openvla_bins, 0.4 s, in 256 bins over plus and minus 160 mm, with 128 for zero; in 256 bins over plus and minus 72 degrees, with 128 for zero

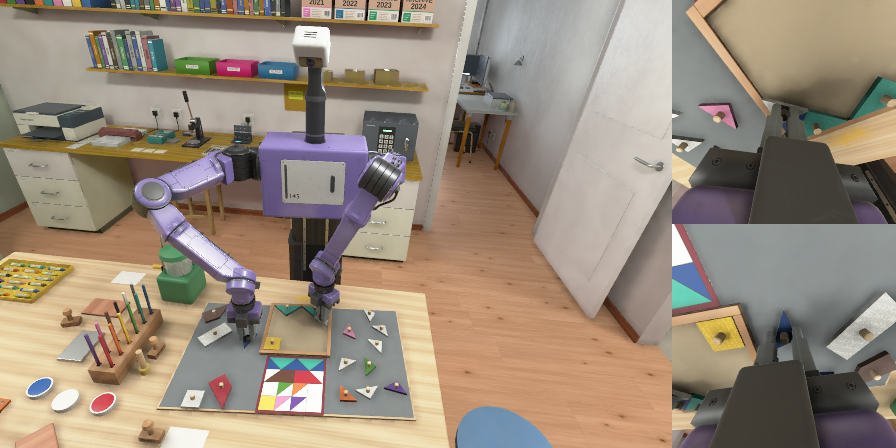R -276 346 1110, -4 86 51, -100 -4 -1, 23. L -43 305 1180, -4 86 51, -75 -36 55, 10. Base. Camera 907, 4 -86 -51

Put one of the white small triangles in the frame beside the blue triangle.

128 129 129 128 128 128 62 129 130 131 128 128 128 22 128 128 128
